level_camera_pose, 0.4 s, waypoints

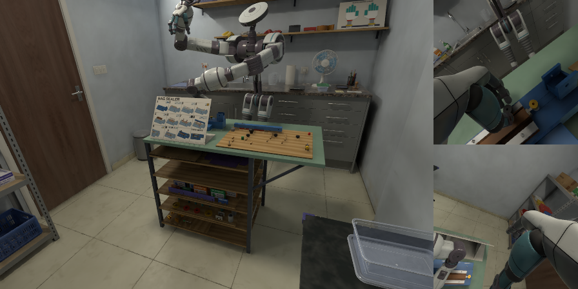R -244 -99 1715, 0 100 0, -63 0 -78, 119, tips 21 -14 152, 30 130 154, 6 130 155. L -107 477 1661, 1 100 -2, -47 -1 -88, 20, tips 22 -37 153, 34 -78 154, 9 -78 155. Base. Camera 1395, -2 41 91, 100 4 0
R439475679500600500437500422119t500500500i500500500m500500500 L473619665501600498453499412020t500500500i500500500m500500500 B500500500

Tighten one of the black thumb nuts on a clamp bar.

L474619665500600498537499407023t499501500i500498500m500497499
